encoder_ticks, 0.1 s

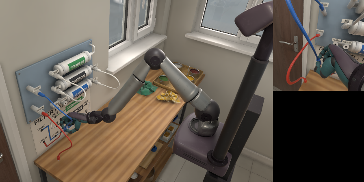R joints -13 54 23 95 4 -39 11, 637 367 267, 35 58 -74, 89 2 45, 3, tips 18 33 107, 18 58 108, 7 43 65, -10 41 58, -21 40 52. Torso joints 804. Camera -39 939 1108, 38 -73 -57, -85 -51 9
1899,2667,2304,3132,2096,1603,2173,3,18,33,107,18,58,108,7,43,65,-10,41,58,-21,40,52,804

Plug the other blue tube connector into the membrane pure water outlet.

1939,2660,2305,3168,2003,1555,2185,0,18,42,102,20,48,102,7,44,63,-10,41,57,-21,41,52,804
